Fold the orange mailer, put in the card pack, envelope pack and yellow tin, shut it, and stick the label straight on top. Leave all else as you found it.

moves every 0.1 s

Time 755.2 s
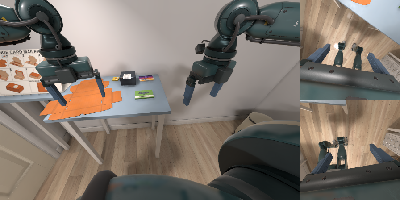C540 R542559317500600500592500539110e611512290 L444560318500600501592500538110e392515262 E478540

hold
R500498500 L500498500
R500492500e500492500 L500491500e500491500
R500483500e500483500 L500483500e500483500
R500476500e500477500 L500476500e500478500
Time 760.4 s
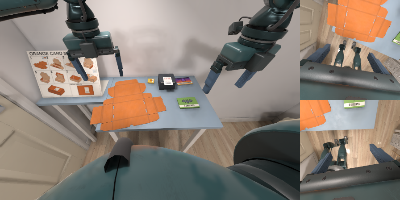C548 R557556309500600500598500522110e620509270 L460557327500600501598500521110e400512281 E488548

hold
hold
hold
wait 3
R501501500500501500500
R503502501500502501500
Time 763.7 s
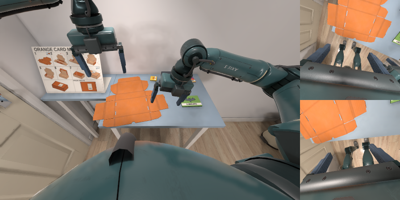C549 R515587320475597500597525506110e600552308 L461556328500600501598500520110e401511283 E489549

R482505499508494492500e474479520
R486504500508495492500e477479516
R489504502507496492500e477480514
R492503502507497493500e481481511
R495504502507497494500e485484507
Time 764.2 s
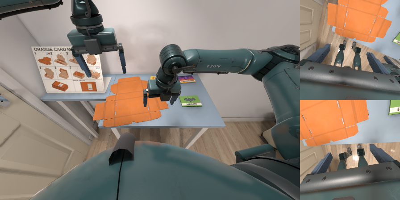C549 R507590320491599513598507517110e588542316 L461557328500600501598500520110e401512283 E489549

R497501503506498495500e487483505 Le500499499
R499502502504499495500
R498500502503499497500e492490503
R499502501502499498500
hold
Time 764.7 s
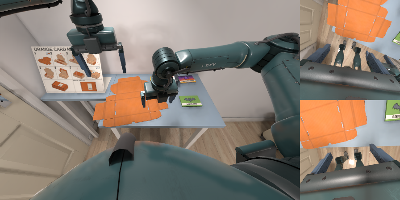C549 R506591321496598519598500519110e583535318 L461556328500600501598500520110e401511283 E489549

hold
R497507496502500501460 L500514506499500500500
R494515492503500501460 L500529512
R491522490505500501460 L499541516498500500500
R489524489506500501460 L499544518498500499500
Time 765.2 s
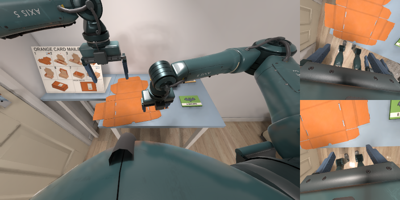C549 R504597318495597525598500519086e580538320 L461569333500600499598500520110e402516286 E489549

R488526486506499502460 L499546518498500499500
R488527486507499502460 L500546519
R488527487507500501460 L500546519499500500500e509522511
R488527487506500501460 L499546519498500500500e512520511
R488527487506500501460 L499546518498500499500
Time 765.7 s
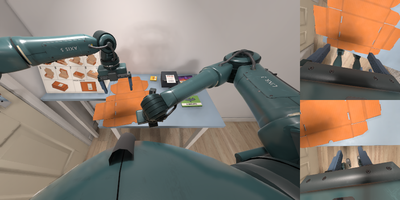C549 R497612311493593536598500519041e569547323 L461594343501600495598500520110e406529292 E489549

R489526487507500502460 L499546518498500499500
R489524487507499502463 L499545518
R491523488505499501500 L499543517499500500500
R492519491504500501500 L500537515499500500500
R494514494503500501500 L500528511499500500500
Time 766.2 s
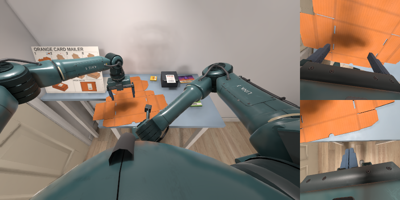C549 R492623305491589544598500519001e558557323 L461614351502600492598500519110e414543297 E489549

R497507496502500500500 L500515506
R499503498501500500500 L500505502
hold
L500500500
L500502500
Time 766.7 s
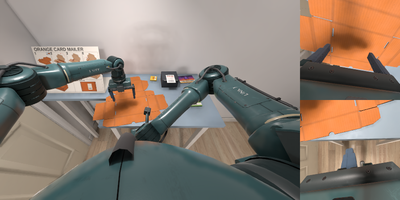C549 R491625304491588546598500519000e555559323 L461618353501600492598500519110e416545298 E489549

R500503501 L500513500
R499507501 L500526499
R499510501 L501532498
R499510501 L501530498
R500508501 L500522499500501500500
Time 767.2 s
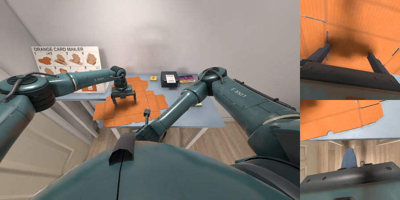C549 R491629305491588546598500519000e555561322 L461631352501600492598500519110e418552298 E489549

R499506501500501500500 L500514500
R499504501 L500507500
hold
hold
hold
R500504501 L500508500
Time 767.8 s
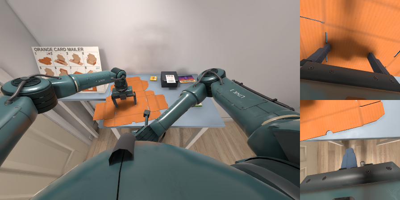C548 R491630305491588546598500518000e555562322 L461632352501600492598500518110e419554298 E489549

R500509501 L501508498498500499500
R500512501 L507508491493500498500
R500511502 L513507482487500497500
R500509502 L519507474483500496500
R500508501 L520507472482500496500
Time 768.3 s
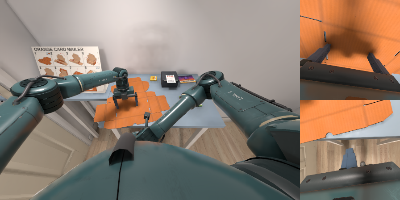C549 R491635306491588546598500518000e555565321 L465632348504598479598500519110e423555299 E489549

L519507473482500496500
L517507476483501496500
R500500500 L512507483489501497500
hold
L503508494498500499500
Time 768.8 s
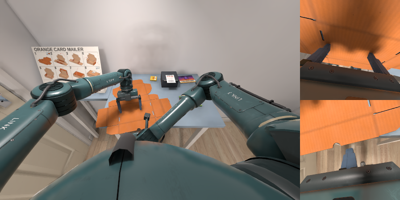C548 R491637306491588546598500518000e554565321 L470632340507591460598500519110e430559299 E489549

hold
R500500503500499500500 L502508496
R499500512500498500500 L501509498498499499500
R498498521500498500500 L500510499499498499500
R498493518 L500510500
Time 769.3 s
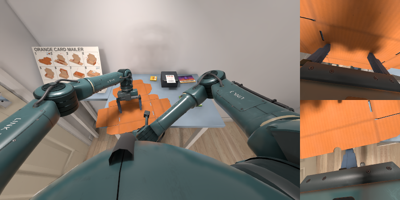C548 R490636310490588546598500520000e556563322 L470632340508591459598500519110e431559300 E489549

R498487510
R496479511
R495474516
R494474522
R494478527
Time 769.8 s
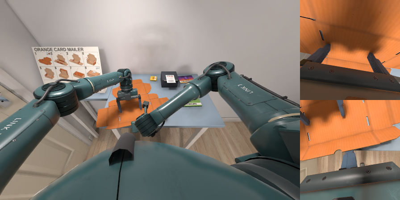C548 R490627314490589545598500521000e559556324 L470632341508591460598500520110e431559300 E489549

R494486529
R494493529
R494498528
R495504526
R496509522
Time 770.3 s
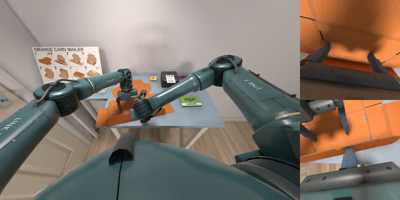C548 R486623328490589545598500521000e560551324 L470632341508591460598500520110e432559300 E489549

R497511518
R498508512
R500504507
hold
hold
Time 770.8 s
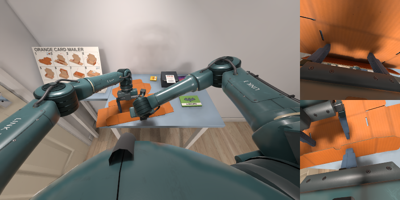C548 R486625331490589545598501521000e560552324 L470632341508591460598500521110e432559300 E489549

hold
hold
hold
hold
hold
